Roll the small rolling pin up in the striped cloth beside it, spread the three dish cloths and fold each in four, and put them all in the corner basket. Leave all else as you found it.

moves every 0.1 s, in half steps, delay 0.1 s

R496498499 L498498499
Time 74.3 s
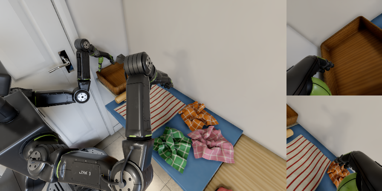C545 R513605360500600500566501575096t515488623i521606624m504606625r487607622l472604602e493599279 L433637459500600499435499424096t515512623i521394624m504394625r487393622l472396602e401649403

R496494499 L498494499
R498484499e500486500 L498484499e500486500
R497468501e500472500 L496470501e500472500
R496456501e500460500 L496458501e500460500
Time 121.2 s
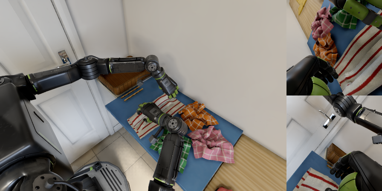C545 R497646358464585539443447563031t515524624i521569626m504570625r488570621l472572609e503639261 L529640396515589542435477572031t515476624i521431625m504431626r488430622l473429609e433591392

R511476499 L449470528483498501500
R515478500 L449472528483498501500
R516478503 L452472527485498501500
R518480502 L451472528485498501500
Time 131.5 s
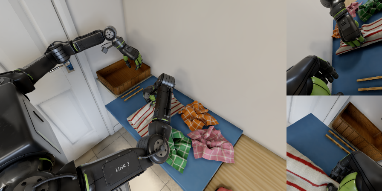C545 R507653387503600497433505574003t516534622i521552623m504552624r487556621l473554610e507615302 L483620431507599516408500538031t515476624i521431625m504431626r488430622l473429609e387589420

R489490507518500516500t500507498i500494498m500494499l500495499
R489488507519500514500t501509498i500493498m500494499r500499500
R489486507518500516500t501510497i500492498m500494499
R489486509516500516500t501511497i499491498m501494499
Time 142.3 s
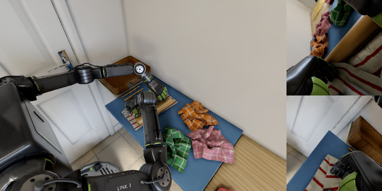C545 R483660372500600500433500574034t515523624i521571626m504571626r488572622l472574609e508629285 L520660404525595518432504574034t515478624i521429625m504429625r488428622l472427609e421609400

hold
R498498499 L496496501
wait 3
R498504499 L498504499
R498510499 L498510499
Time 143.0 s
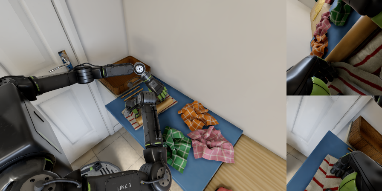C545 R483660372500600500433500574034t515523624i521571626m504571626r488572622l472574609e508629285 L520660404525595518432504574034t515478624i521429625m504429625r488428622l472427609e420609400

R498512499 L497512497
R498512499 L497510497
hold
L498506499t500499500
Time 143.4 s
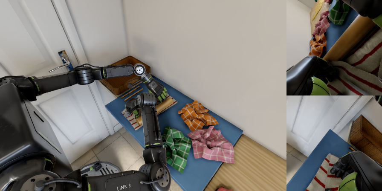C545 R482663372500600500433500574033t515522624i521571626m504571625r488572622l472574609e507629284 L520662404525595518432504573034t515478624i521429625m504429625r488428622l472427609e421610400

R500504500498500499500
Rm500501500 Li500500501
hold
R501504498i501501500
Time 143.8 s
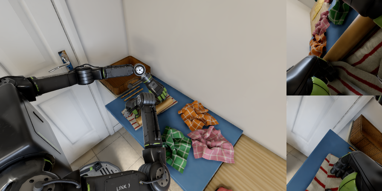C545 R482663372500600499433500574034t515522624i521571625m504571625r488572622l472574609e507629285 L520662404525595518432504574034t515478624i521430625m504429625r488428622l472427609e421610399

Rm500501500 Lt501499500
Rt501502500i500498500m500498500r500498500l500497500 Lt501497500i500502500m500503500r500503500l500503500
Rt500505500i500495500m500495500r500495500l500495500 Lt500495500i500505500m500505500r500505500l500505500
Rl500495500 Li500506500m500505500r500505500l500505500
Rt500505500i500495500m500495500r500495500l501495500 Lt500495500i500506500m500506500r500505500l500505500
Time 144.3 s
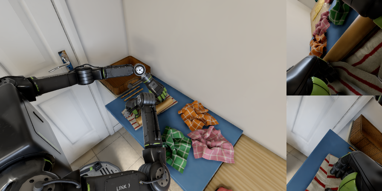C545 R482663372500600500433500574029t515524624i521568625m504568625r488569622l472570609e507629285 L520661404526595518432504574028t515475624i521431626m504432626r488432622l472430609e421610399

Rt500504500i500495500m500495500r500495500l501495500 Lt500496500i500507500m500505500r500505500l500505500
Rt500504500i500495500m500495500r500495500l500495500 Lt500496500i501507500m500506500r500505500l500505500
Rt500505500i500495500m500495500r500495500l500495500 Lt500496500i501508499m500506500r500505500l500505500
Rt500505500i500495500m500495500r500495500l500495500 Lt500496500i501509499m500506500r500505500l500504500
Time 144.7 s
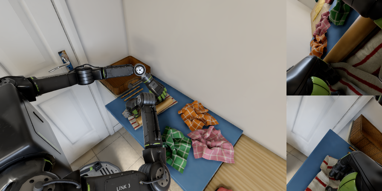C545 R483663372500600499433500574019t515528625i521562625m504562625r488563622l472564609e507629285 L520661404526595518432505574018t515470624i521436627m504439626r488438622l472436609e421610399

Rt500505500i500495500m500495500r500495500l500495500 Lt500495500i500509499m500506500r500505500l500505500
Rt500506500i500495500m500495500r500495500l500495500 Lt500495500m500506500r500505500l500505500
Rt500506500i500495500m500495500r500495500l500495500 Lt500495500i500508500m500506500r500505500l500505500
Rt500507500i500494500m500495500r500495500l500495500 Lt500495500i500507500m500506500r500505500l500505500
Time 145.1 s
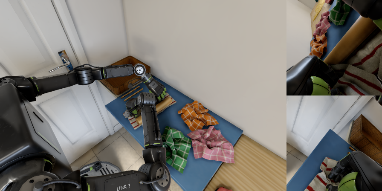C545 R483663372500600499433501574008t515533625i521555626m504556626r488556622l472557609e507629285 L520661404526595518432505574003t515464625i521444627m504448626r488445622l472443609e421610399

Rt500507500i500494500m500494500r500495500l500495500 Lt500495500i500508498m500506499r500506500l501505500
Rt500508499i500493499m500494500r500495500l500494500 Lt500494500i500508498r500506500l501505500
R498506499t501504499i500494498m500494499r500495500l500495500 Lt500492499i500504499l500505500
Rt501511497i499495498m500497498r500496500 Lt500491497i499505498
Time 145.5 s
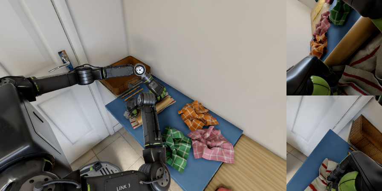C545 R483662372500600499433501574000t514536626i521549625m504550626r488550622l472550610e507629285 L520661404526595518432505574000t515463626i522448626m504451626r488452622l472449609e421610399

Rt502520494i499492497m500496498 Lt501483493i499510496m501506497l500502500
Rt503528490i498489496m501495497 Lt502475490i498515494m501508496
Rt504528489m501494497 Lt503474490
Ri499488495 L495508503i499515494r500501500
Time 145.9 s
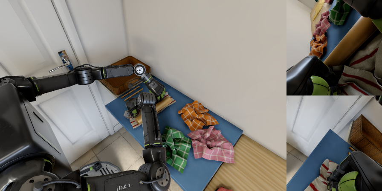C545 R482663372500600499433501574000t513538625i519550625m504550626r488547622l472549609e507629285 L520661404526595518432504574000t514462625i519448626m503452626r488452622l472451609e421610399

hold
hold
L494508500
hold
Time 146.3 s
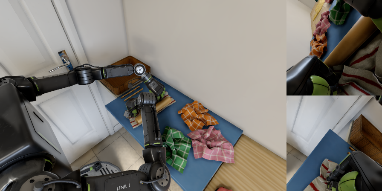C545 R483663373500600500433501574000t514538625i523548625m505550626r488547622l472549609e507629285 L520661404526595518432504573000t516461625i522448626m503452626r488453622l472451609e421610399

hold
R498506499 L494508500
hold
hold
L493508502
hold
R496506499
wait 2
R498506499
